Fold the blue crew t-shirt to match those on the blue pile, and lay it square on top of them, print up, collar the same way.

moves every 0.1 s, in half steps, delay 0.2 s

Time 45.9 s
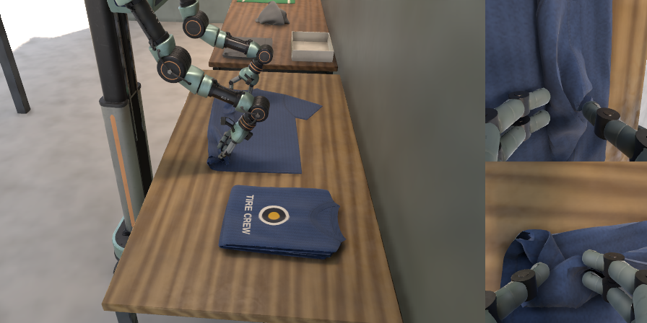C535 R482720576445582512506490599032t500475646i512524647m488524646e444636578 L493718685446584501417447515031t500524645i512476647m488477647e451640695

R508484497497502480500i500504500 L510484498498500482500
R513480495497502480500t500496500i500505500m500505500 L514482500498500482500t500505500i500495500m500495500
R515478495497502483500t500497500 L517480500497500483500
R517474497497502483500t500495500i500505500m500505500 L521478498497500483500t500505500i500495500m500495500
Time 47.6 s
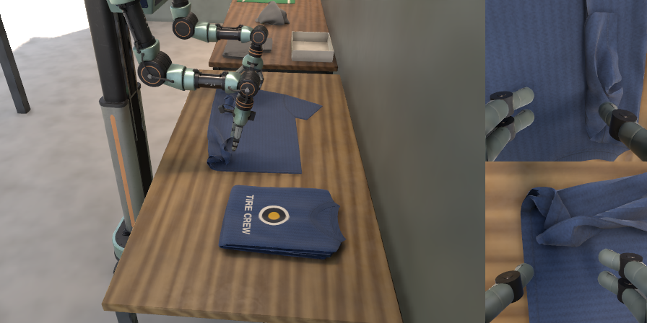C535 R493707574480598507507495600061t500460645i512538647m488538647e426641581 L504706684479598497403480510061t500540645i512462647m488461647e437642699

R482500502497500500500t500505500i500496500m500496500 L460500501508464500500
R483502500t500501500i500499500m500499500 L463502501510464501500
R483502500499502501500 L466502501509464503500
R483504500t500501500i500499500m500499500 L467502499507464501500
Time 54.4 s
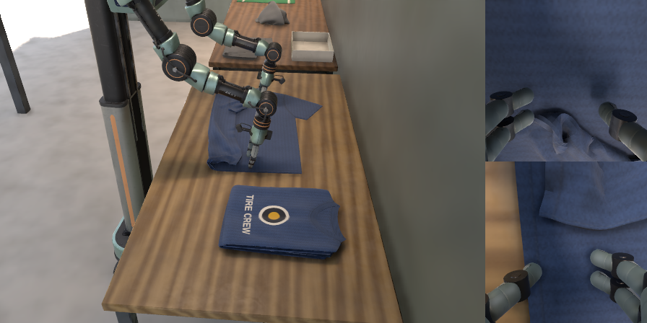C535 R510724568479598502508500600046t500468646i512531646m488531647e450633576 L523723683479598501492500400061t500540645i512461647m488461647e461637693

R518490498500500494500 L521492498500500494500
R516488498498500493500 L520488500500500494500
R517484500498500493500 L521486498500500492500
R516484501498500493500 L521484498500500492500
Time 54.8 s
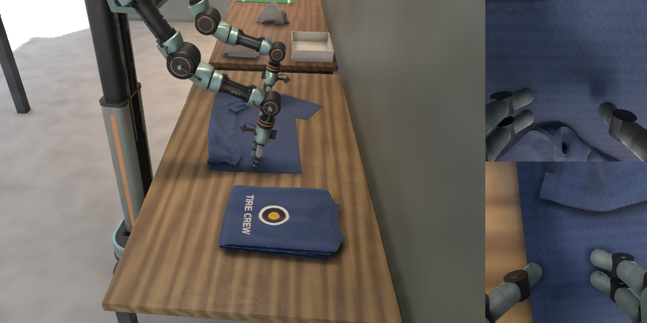C535 R514722567482598501508500600046t500468646i512531646m488531647e452631575 L528721682482598501492500400061t500540645i512461647m488461647e464635692

R517480500500500492500 L520482497498500493500
R514478500500500492500 L518480495498500493500
R516472498500500492500 L517474494500500492500
R514470500500500492500 L514472494500500492500
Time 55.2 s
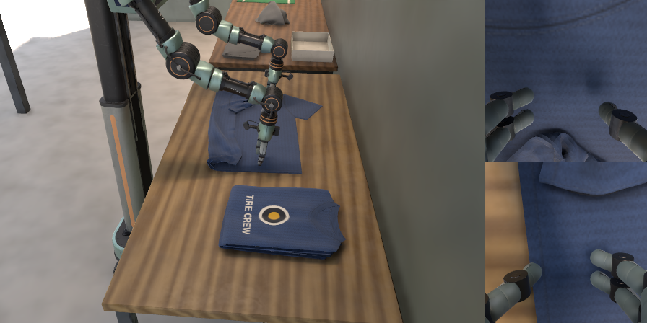C535 R518719567488599501508500600046t500468646i512531646m488531647e451632576 L533718682488599501492500400061t500540645i512461647m488461647e465635692

R513464501500500492500 L515468495500500492500
R513460504498500493500 L515464495500500492500
R511468503500500494500 L510472496
L503488497
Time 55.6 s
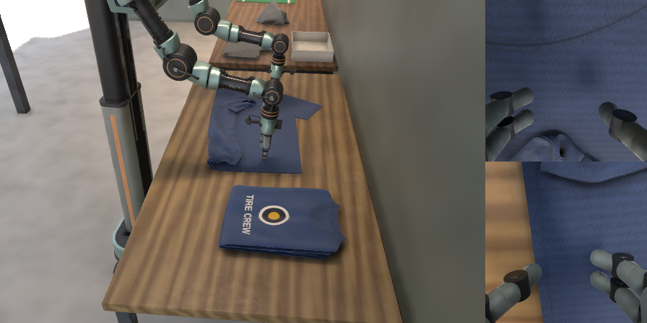C535 R521713567493600501508500600046t500468646i512531646m488531647e449633576 L536713681493600501492500400061t500540645i512461647m488461647e463636692

hold
hold
R501496499499514499500t500499500i500501500m500501500 L506496500500502497500i500499500
R506496500500528497500t500498500i500502500m500502500 L513494498500506494500t500501500m500499500
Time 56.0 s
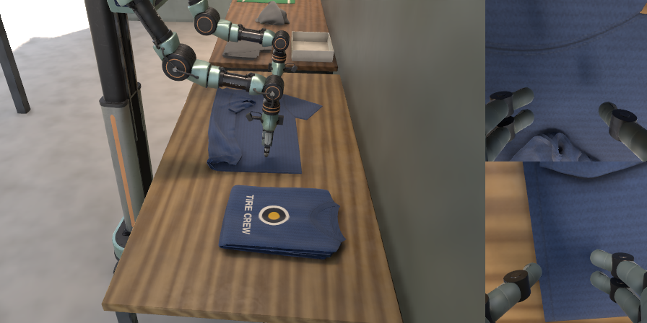C535 R522711568495600501508499600046t500468646i512531646m488531647e448634577 L537711680494600501492500400061t500540645i512461647m488461647e463636692

R508496500501532496500 L516494498500506494500
R508496500501534496500t500498500i500502500m500502500 L516496498500506494500t500501500i500499500
R507496498501534496500i500502500 L516496498500506494500t500501500m500499500
R507496498501534496500t500498500i500502500m500502500 L516496498498506493500t500501500i500499500
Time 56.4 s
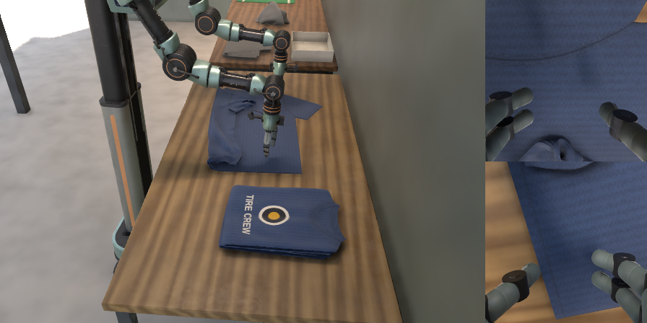C535 R524710567497600502526499597049t500466646i512532646m488532647e449633577 L540710680497600501489500401063t500541645i512461647m488461647e464635691

R506496500501532496500i500502500 L514496497498506493500i500499500m500499500
R507496501500532497500t500498500i500502500m500503500 L513496498500506494500t500501500i500498500m500499500
R507496501500534497500t500498500i500502500 L514496497500506494500
R508496500501534496500t500497500i500502500m500503500 L516496498500506494500t500501500m500498500
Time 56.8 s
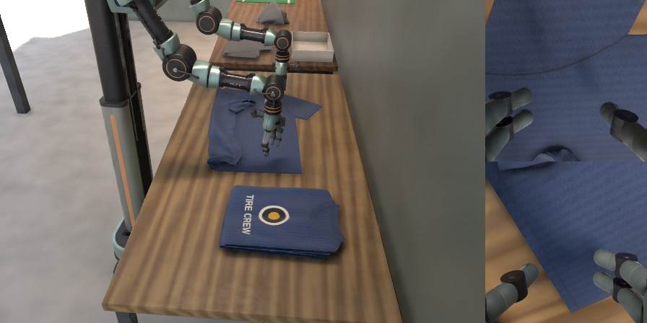C535 R526710567500600503548497588052t500465646i512534646m488534647e449634576 L544710679502600500484501401064t500541645i512460647m488460647e465635691

R507496498501532496500t500498500i500502500 L516496498501506493500
R507496498503532497500t500498500i500503500m500502500 L516496498501506493500t500501500i500499500
R507496501501534496500i500502500 L513496495500506494500
R507498501501532496500t500498500i500502500m500502500 L513496498500508494500t500501500m500499500
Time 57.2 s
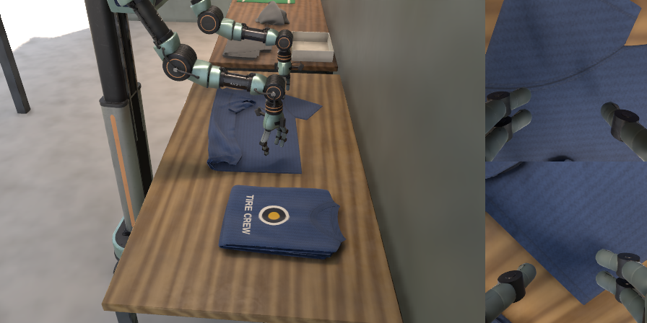C535 R528709567503600504570495571058t500462646i512537646m488537647e449633576 L548709679506600501479502402066t500542645i512459647m488459647e467634691

R507498501501532496500 L513498498498508493500
R506496500501534496500t500498500i500502500m500502500 L514498500498506493500t500501500i500499500m500499500
R506496500500534497500t500498500m500502500 L516496498500506494500
R507498501500532497500t500498500i500503500m500502500 L514496497500506494500t500501500m500499500
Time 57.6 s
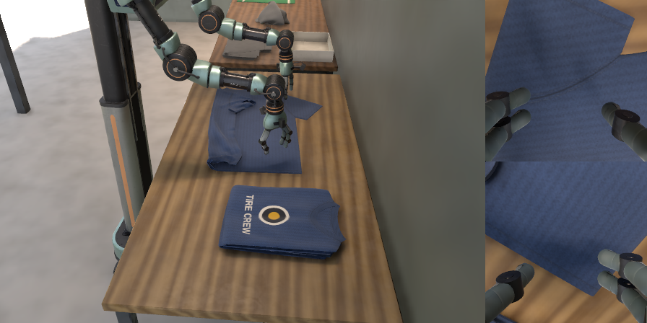C535 R530709567506600503583493555061t500461646i512538646m488538647e449633576 L551709678510599500475502403068t500543645i512458647m488458647e468633691

R508498500501532496500t500498500m500502500 L514496497500506494500i500499500
R507498501501534496500t500498500m500502500 L513498498500506494500t500501500m500499500
R506496500501534496500t500498500i500502500m500502500 L513496498501506493500t500501500i500499500m500499500
R507496501501532496500t500498500i500502500m500502500 L511498500501506493500t500501500i500498500
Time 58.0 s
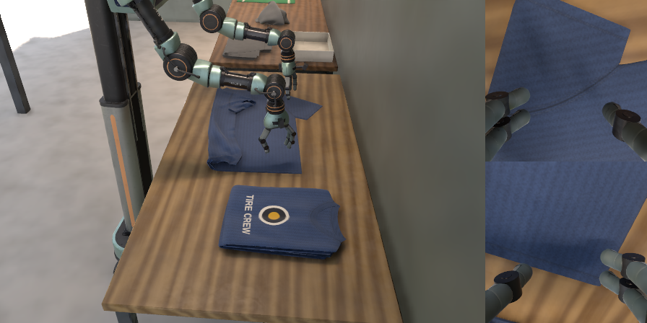C535 R532709567510600502595490531065t500458646i512541646m488541647e449633576 L555709678514599499470503405069t500544645i512458647m488457647e469632690

R506498500501532496500m500502500 L511498497500506494500t500501500m500499500
R507498501501534496500t500498500i500502500m500502500 L513498498498506493500i500499500
R507498501500534497500m500502500 L513498498500506494500
R507498501501532499500 L513498498500506494500
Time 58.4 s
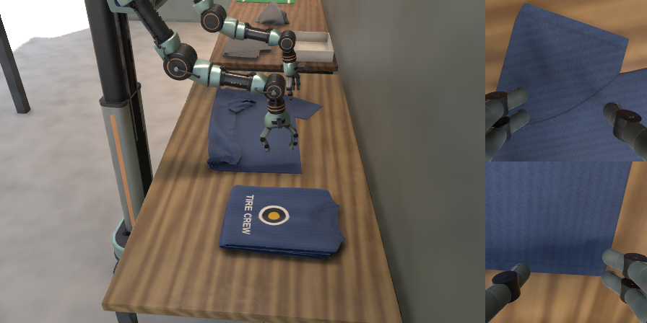C535 R534709567512599500599488510069t500457646i512542646m488542647e449633577 L558709677518598499467505406071t500545645i512456647m488457647e470632690

R507498501504532496500 L514496497501506496500
R506498500507532496500 L510498498501504496500
R504498498507532496500 L511498497501504496500
R506498500507532496500 L511498497500504494500
